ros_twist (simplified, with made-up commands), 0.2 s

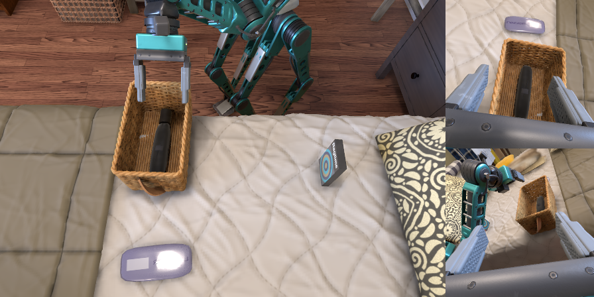R 435 -94 1042, 30 91 -28, 84 -39 -38, 94. L 534 286 946, 42 60 -68, 82 -58 0, 83. Camera 647 662 1443, -27 -36 -89, -83 55 3

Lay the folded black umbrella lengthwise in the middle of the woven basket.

right_twist: {linear: {x: 0.000, y: 0.000, z: 0.000}, angular: {x: 0.00, y: 0.00, z: 0.00}}
right_gripper: {position: 0.094}
left_twist: {linear: {x: -0.072, y: -0.006, z: 0.026}, angular: {x: 0.11, y: -0.08, z: 0.03}}
left_gripper: {position: 0.083}
